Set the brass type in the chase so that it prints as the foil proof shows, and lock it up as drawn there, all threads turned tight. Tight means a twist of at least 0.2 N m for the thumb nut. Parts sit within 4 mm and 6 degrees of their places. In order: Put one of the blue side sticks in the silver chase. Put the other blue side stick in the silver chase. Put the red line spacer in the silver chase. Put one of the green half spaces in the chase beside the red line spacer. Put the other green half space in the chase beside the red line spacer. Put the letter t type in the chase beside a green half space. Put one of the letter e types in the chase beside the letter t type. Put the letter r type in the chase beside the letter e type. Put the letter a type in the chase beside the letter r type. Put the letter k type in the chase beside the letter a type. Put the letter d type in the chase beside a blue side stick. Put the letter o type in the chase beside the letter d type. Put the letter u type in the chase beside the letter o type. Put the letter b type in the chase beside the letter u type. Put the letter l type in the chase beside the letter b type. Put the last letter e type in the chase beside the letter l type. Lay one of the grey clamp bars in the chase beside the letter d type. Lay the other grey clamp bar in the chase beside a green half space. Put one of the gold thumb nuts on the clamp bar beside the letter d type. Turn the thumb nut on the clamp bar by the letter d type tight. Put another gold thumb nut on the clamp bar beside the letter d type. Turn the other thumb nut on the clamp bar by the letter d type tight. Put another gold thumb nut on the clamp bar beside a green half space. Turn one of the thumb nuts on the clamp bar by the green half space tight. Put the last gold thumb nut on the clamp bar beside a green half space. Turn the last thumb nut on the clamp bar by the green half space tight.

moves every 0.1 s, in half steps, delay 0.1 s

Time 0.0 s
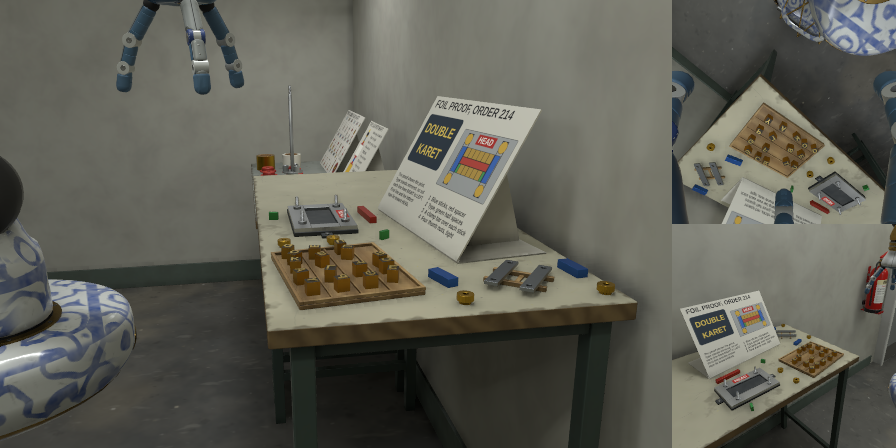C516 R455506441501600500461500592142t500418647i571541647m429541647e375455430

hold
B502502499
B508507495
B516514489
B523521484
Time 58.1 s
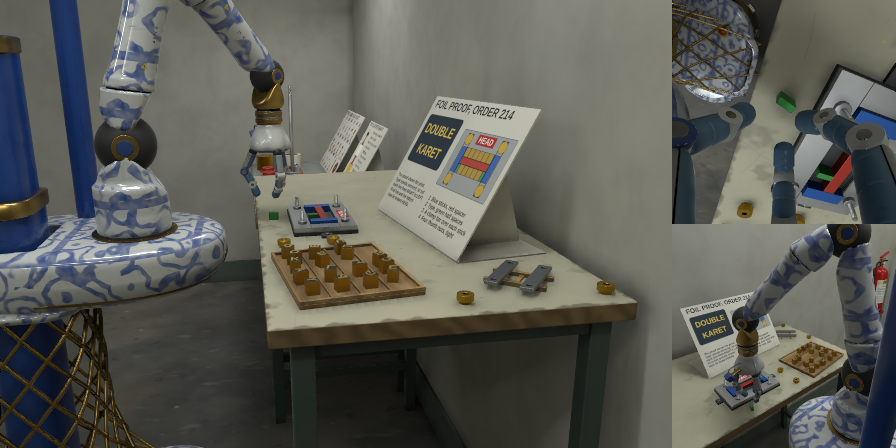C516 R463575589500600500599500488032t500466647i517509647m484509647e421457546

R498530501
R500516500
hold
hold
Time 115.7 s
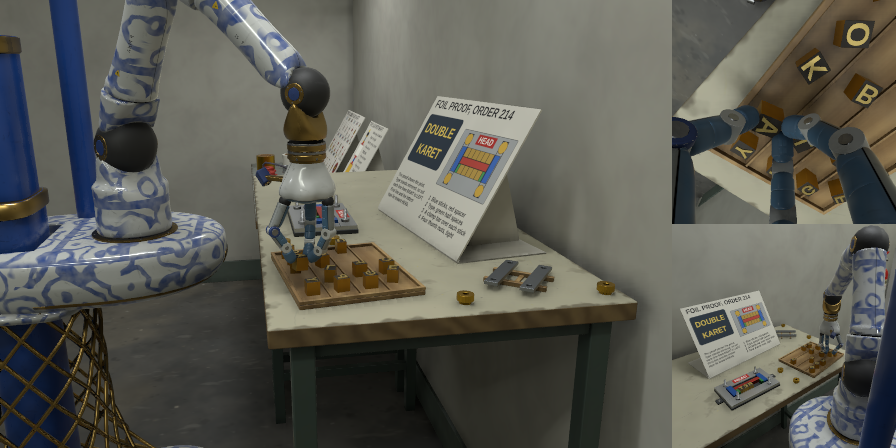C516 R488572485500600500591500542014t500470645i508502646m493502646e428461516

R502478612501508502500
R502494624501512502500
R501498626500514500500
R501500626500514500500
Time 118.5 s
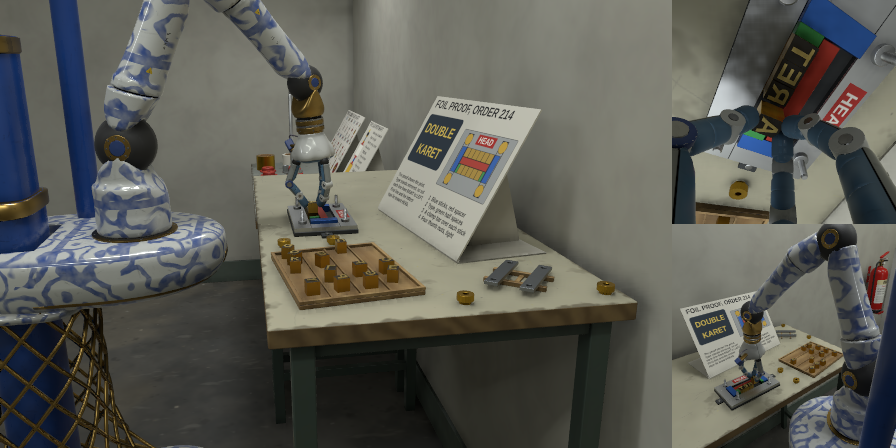C516 R490576576510600502599490511014t500470645i508502646m493502646e433460541

R500510500
R500508500
R500506500
R500506500
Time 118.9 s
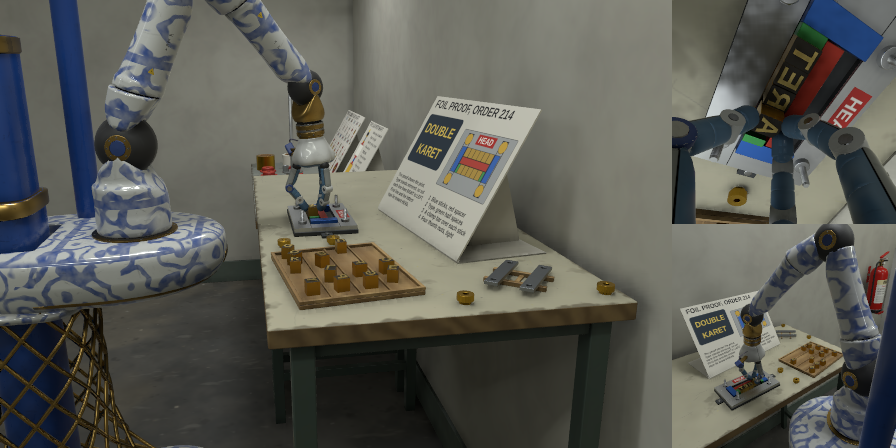C516 R490578576509600502599490511014t500470645i508502646m493502646e435461541

R500508503
R500506503
R500502503
R500500503
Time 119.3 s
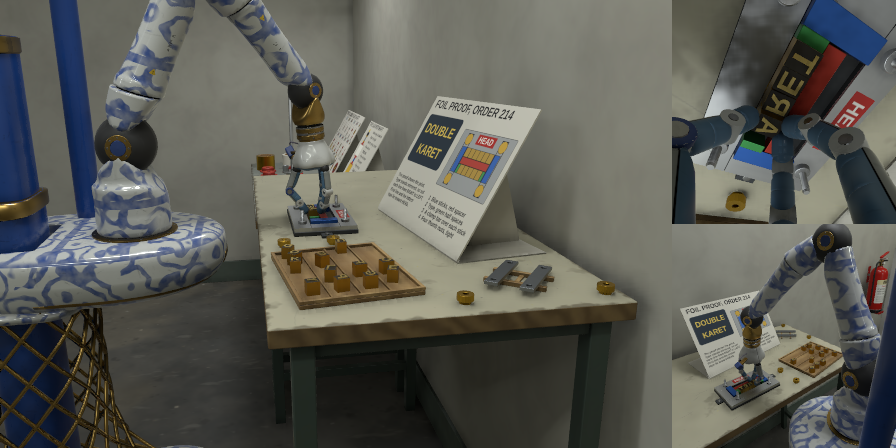C516 R490580576510600502599490510014t500470645i508502646m493502646e436461541

hold
hold
R500500500
hold
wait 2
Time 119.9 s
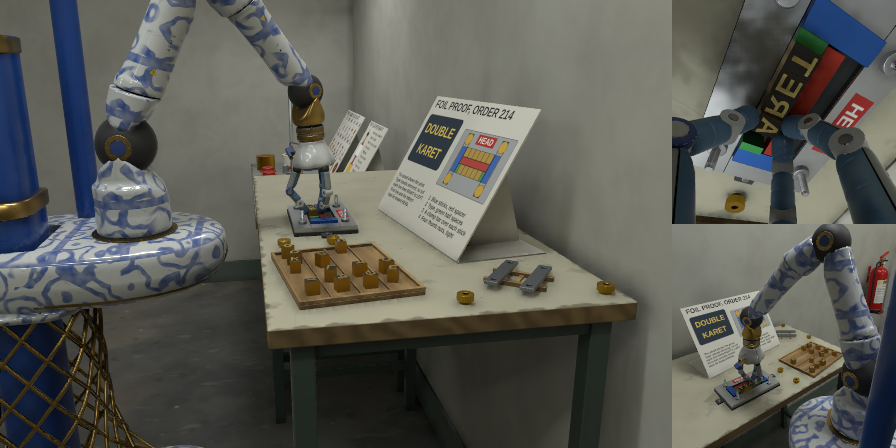C516 R490580577510600502599490511014t500470645i508502646m493502646e436461541

Rt500487500i499504500m500503500
Rt500482499i498505500m499504500
Rt500481499i497507500m499506500
Rt500493500i499501500m500502500
Rt500504502i500498500m501498500
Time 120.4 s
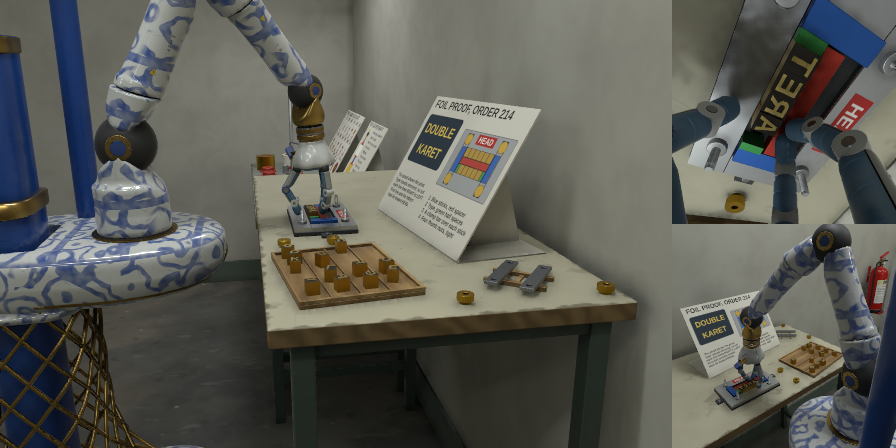C516 R490580577510600502599490511030t500451644i506508647m492507647e436461541

Rt500507502
Ri500498500
hold
hold
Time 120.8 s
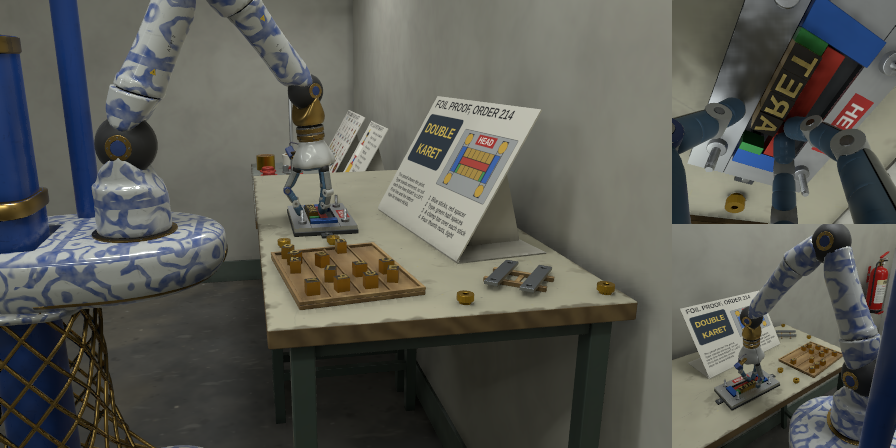C516 R490580577510600502599490510024t500458646i507505647m492504647e436461541

hold
R502498499
R503492500
R502480499
R499464496500502500500
R498448474500508500500
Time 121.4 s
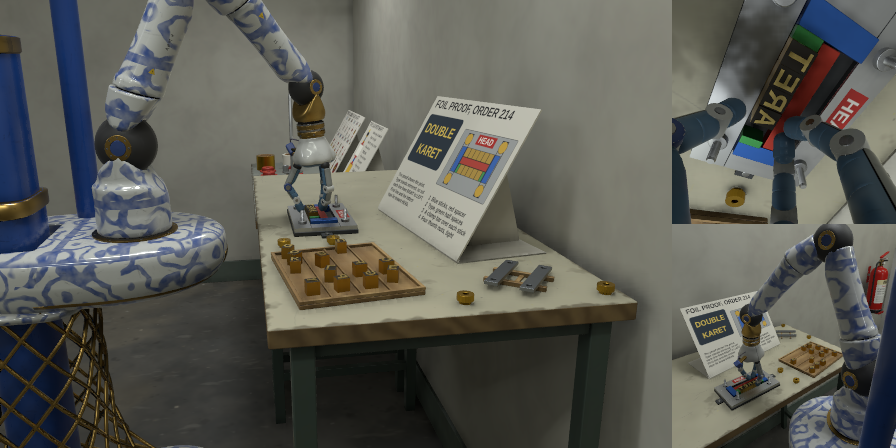C516 R491576576510600502599490510023t500458646i507504647m492504647e433460541

R495442448501518502500
R492460420502532503500
R491484403504544505500
R492496398504552505500
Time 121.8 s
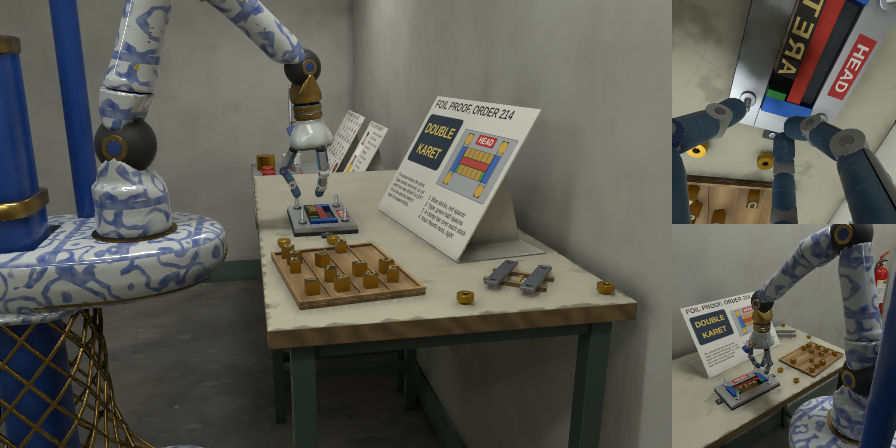C516 R489567561509600502599492489023t500458646i507504647m492504647e422457537

R489498397504558505500
R490500402502562506500
R491500403501564504500
R491500406501566504500
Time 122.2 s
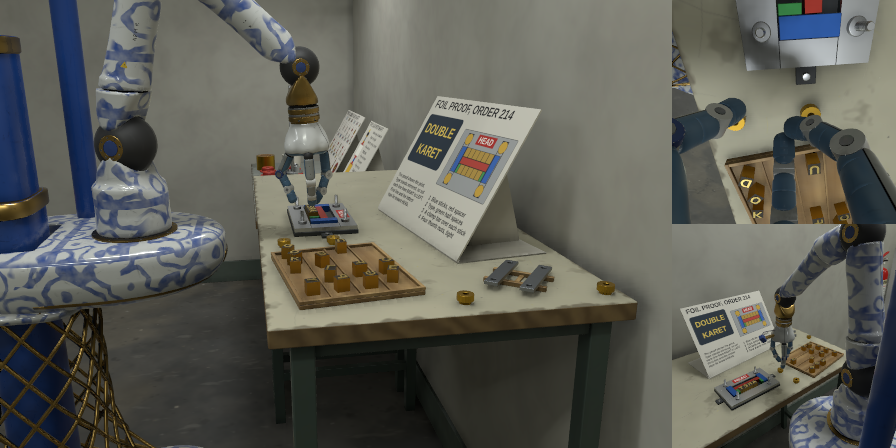C516 R487567543506600502588496452023t500458646i507504647m492504647e419456535

R490498405501566504500
R493500405499566506500
R493500405499566506500
R491500403499562506500
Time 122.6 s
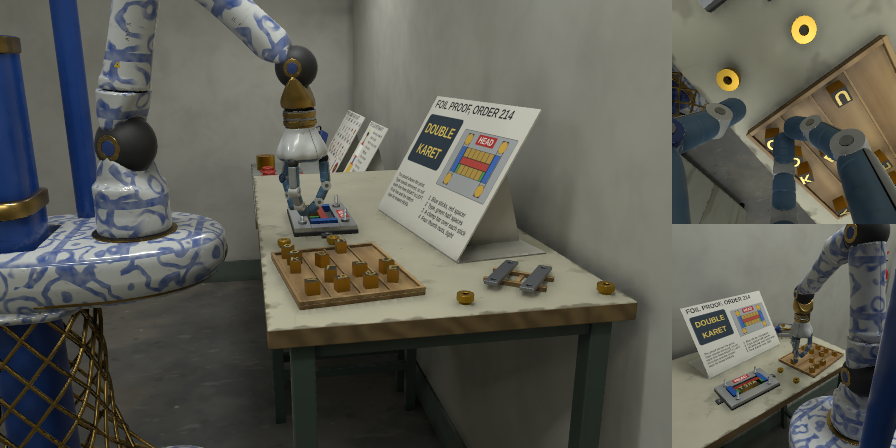C516 R485567519503600501550499413023t500458646i507504647m492504647e419456531

R491500403498558504500
R491502399498554504500
R490506402500548503500
R494520419498534501500
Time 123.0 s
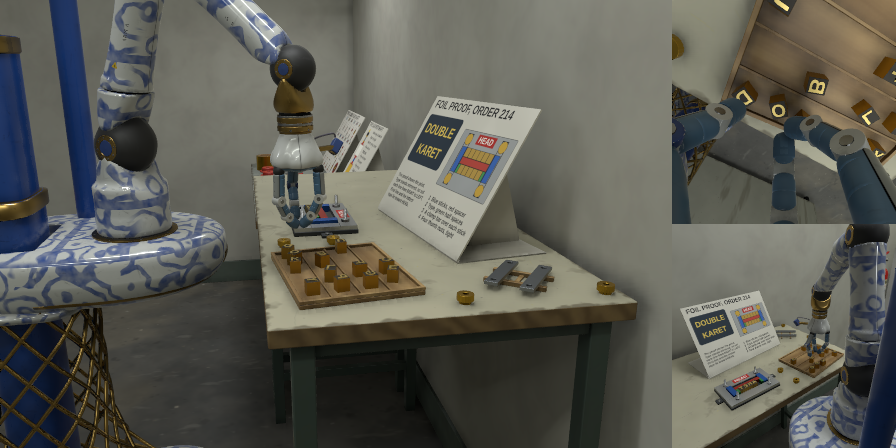C516 R483568499501600501512501401023t500458646i507504647m492504647e422457526

R495534441498522501500
R497536470498510501500
R499530488
R500516500497500500500
